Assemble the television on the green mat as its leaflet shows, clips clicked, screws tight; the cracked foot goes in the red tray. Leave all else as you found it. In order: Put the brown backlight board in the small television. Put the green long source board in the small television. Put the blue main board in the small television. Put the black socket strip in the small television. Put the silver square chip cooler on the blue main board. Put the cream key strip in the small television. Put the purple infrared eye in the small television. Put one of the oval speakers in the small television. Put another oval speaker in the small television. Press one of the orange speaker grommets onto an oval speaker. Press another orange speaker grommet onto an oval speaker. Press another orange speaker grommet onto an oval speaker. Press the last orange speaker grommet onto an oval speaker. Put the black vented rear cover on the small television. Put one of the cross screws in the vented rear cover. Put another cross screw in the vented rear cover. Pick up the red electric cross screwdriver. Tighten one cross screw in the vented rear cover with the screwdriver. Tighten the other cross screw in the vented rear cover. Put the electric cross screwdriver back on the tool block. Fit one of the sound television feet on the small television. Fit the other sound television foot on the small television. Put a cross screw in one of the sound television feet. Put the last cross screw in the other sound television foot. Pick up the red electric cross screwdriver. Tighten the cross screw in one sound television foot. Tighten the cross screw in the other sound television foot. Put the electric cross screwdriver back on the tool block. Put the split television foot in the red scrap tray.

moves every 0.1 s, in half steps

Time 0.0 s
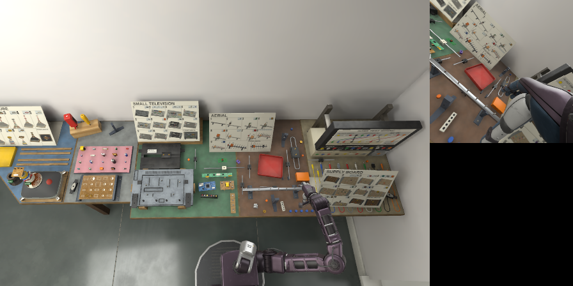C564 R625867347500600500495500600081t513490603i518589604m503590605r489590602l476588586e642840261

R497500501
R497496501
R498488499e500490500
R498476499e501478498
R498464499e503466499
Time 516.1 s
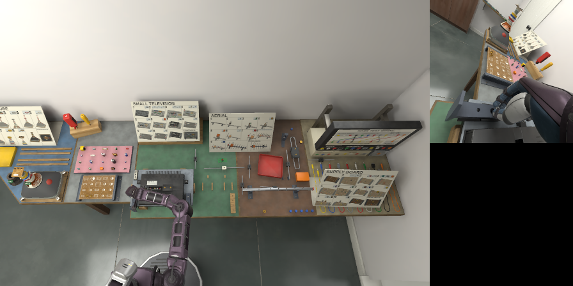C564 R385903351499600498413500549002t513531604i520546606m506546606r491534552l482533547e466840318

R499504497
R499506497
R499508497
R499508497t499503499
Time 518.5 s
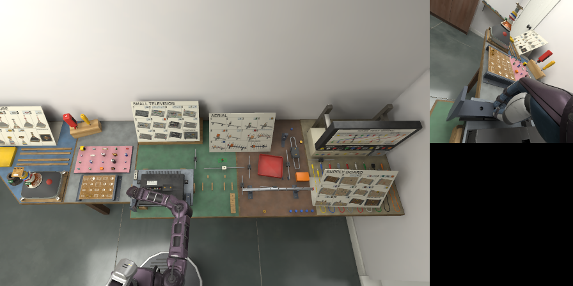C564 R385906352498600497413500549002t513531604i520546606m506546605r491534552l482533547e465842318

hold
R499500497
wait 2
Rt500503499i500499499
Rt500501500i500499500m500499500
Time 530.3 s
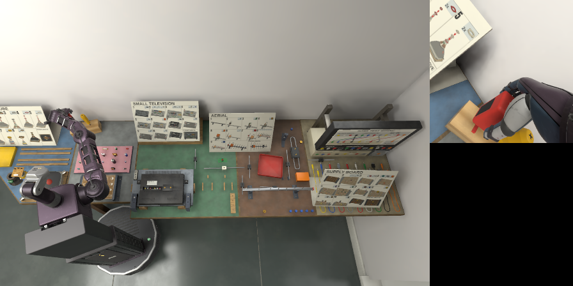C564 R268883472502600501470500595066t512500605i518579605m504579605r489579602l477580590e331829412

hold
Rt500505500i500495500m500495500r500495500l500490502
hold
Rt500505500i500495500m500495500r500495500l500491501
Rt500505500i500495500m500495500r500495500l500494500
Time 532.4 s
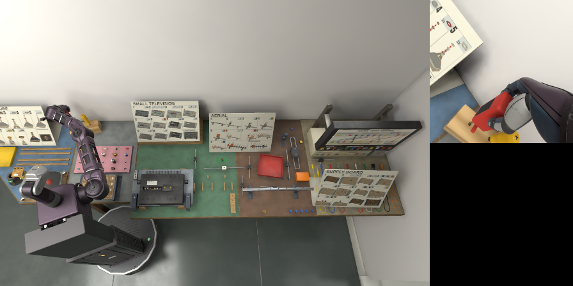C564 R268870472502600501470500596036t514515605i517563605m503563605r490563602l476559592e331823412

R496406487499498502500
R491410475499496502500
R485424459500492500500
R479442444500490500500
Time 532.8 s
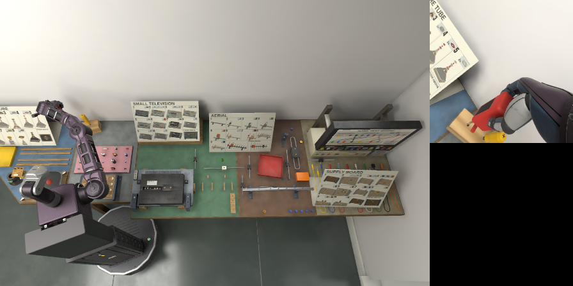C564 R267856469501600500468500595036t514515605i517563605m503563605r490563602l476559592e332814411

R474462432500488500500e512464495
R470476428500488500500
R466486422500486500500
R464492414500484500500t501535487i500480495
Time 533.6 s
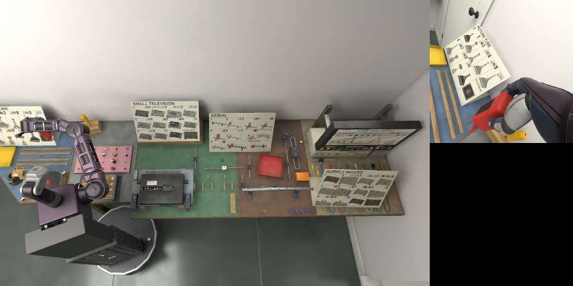C564 R252851433500600501448500585036t513515605i518563605m504563605r490563602l476559592e333806409

R452498380500478500500
R452498380500478500500
R454496388500480500500
R460496400497482501500
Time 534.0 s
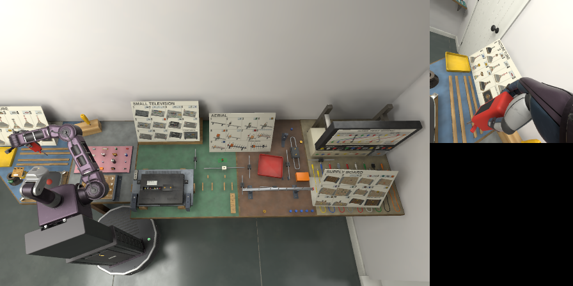C564 R243851414500600501437500578036t513515605i518563605m504563605r490563602l476559592e326803404

R468496423499486502500
R480498447500490500500
R490498472
R496498487
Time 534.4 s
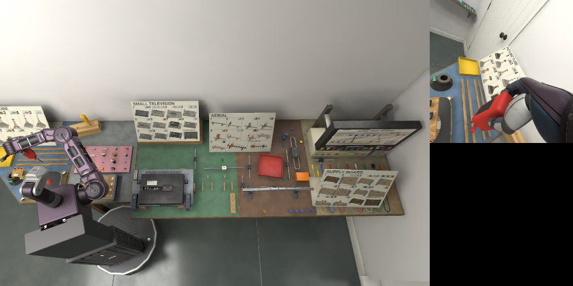C564 R238851402500600501432500573036t513515605i518563605m504563605r490563602l476559592e321803401

hold
Rt500535488r500494498
hold
hold
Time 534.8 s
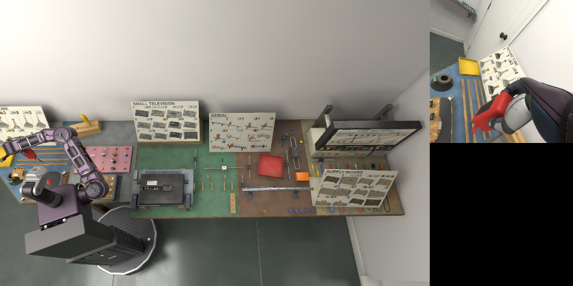C564 R238851402500600500432500573036t513515605i518563605m504563605r489563602l476559592e321803401

hold
hold
B499499499
B495495497
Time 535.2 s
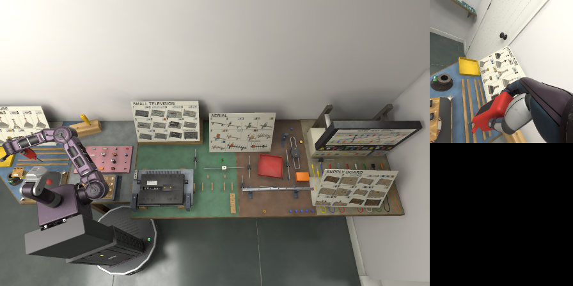C564 R239851402500600500432500573036t512515605i518563605m504563605r489563602l476559592e321803401

B489489495
B482483492
B477478489
R506494497 B471473486
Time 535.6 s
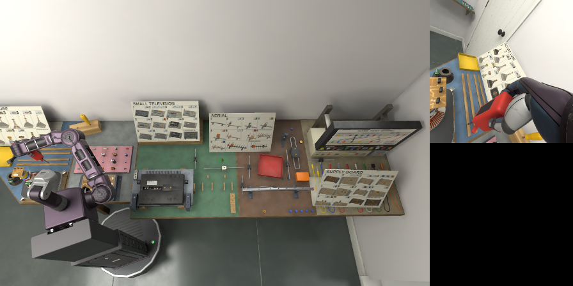C564 R249851400500600500433500575036t512515605i518563605m504563605r489563602l476559592e332802397

B466469483
B461464481
B458461479
B454458477
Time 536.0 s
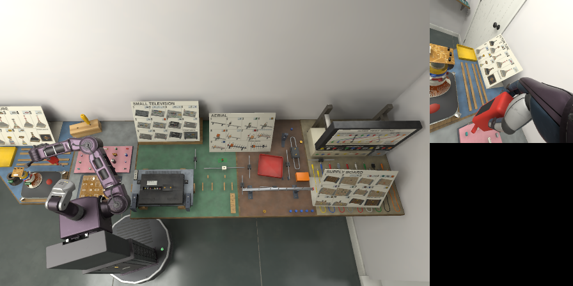C564 R277851394500600500438500579036t512515605i518563605m504563605r489563602l476559592e356802387

B451455475
B449453475
B447451475
B447451474
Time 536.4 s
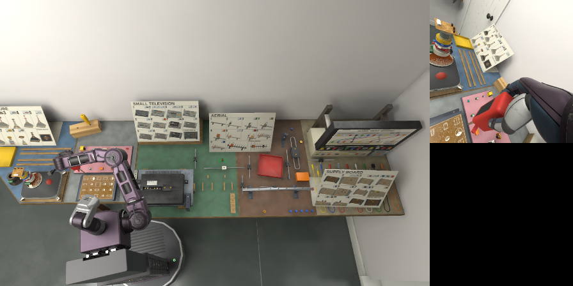C564 R310851384500600500444500583036t512515605i518563605m504563605r489563602l476559592e388803372

B447451474
B447452474
B448453475
B450454475
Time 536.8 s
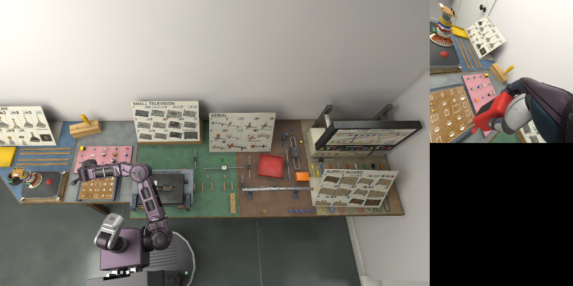C564 R343851371500600500451500587036t512515605i518563605m504563605r489563602l476559592e419803353

B453456477
B457460479
B460464480
B465468482
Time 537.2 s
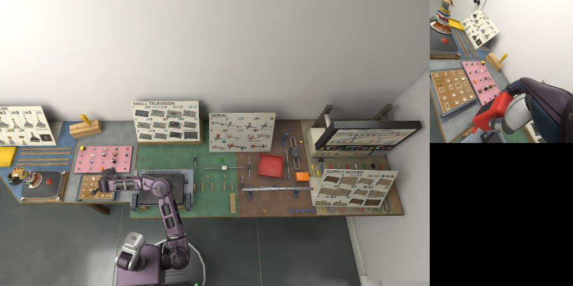C564 R366851360500600500456500590036t512515605i518563605m504563605r489563602l476559592e445803336

B470472485
Rt502535487r501495499 B476476488
B481482491
B487488494
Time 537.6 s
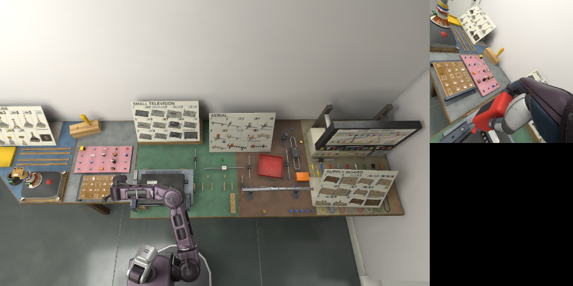C564 R382851352500600500459500591036t512515605i518563605m504563605r490563602l476559592e459803325

B493494497
hold
hold
hold
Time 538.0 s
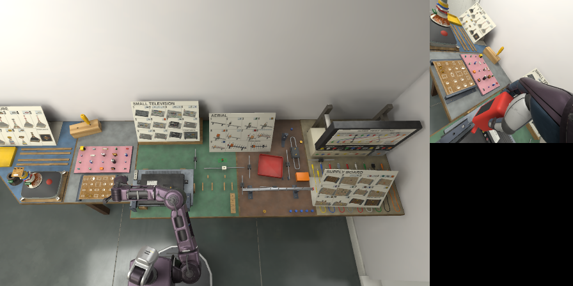C564 R383851351500600500460500592036t512515605i518563605m504563605r490563602l476559592e461803323

hold
hold
hold
hold
R499504497
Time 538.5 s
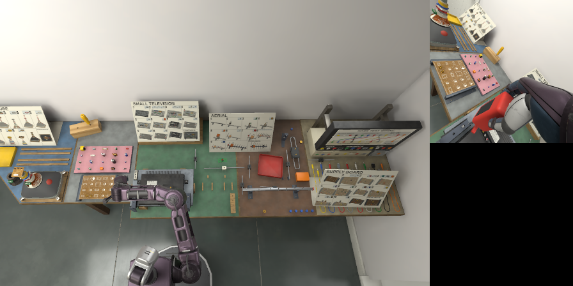C564 R383851351500600500460500592036t512515605i518563605m504563605r490563602l476559592e461803323

R500512496499500497500
R500520496
R499526497
R499528497
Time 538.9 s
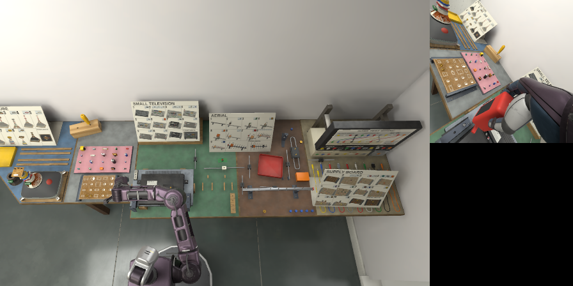C564 R384855351501600500460501592036t512515605i518563605m504563605r490563602l476559592e461805323

R499528497t503535487m501489496r500495499
R499516497
R500506496
hold
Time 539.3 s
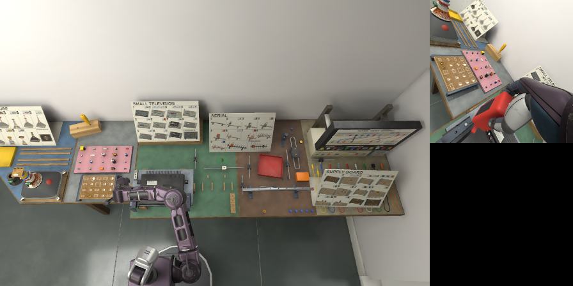C564 R383859351501600500460501592036t513515605i518563605m505563605r490563602l476559592e460807324

hold
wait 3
R499498497
R497502494
R497504494
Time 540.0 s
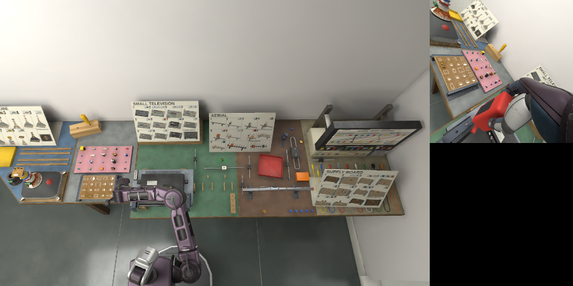C564 R383859351501600500460501592036t513515605i518563605m505563605r490563602l476559592e460807324

R497504494
R499502497e500514504
R499502497e503520506
R501502498
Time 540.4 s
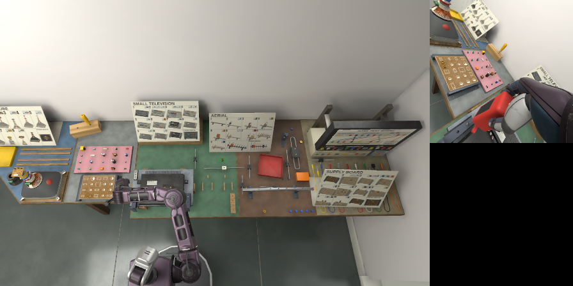C564 R383860351501600500460501592036t513515605i518563605m505563605r490563602l476559592e460809325

R501502498
R499502497
hold
R499500497
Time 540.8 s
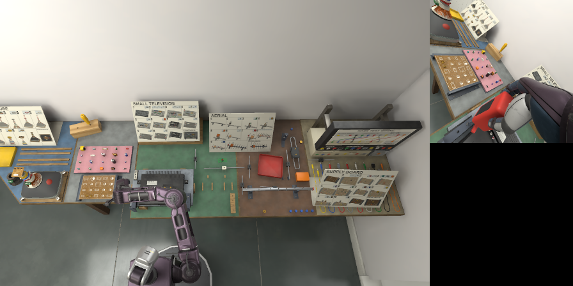C564 R383861351501600500460501592036t513515605i518563605m505563605r490563602l476559592e460810325

R499500497
R500502496
R500502496
R501502498
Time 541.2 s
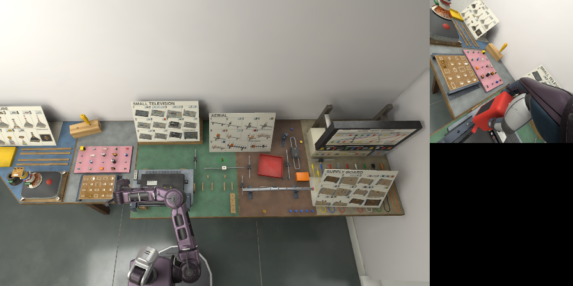C564 R383862350501600500460500592036t513515605i518563605m505563605r490563602l476559592e460811325

R501502498
hold
R499498497
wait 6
R499502497t504535487i498480494m500489497
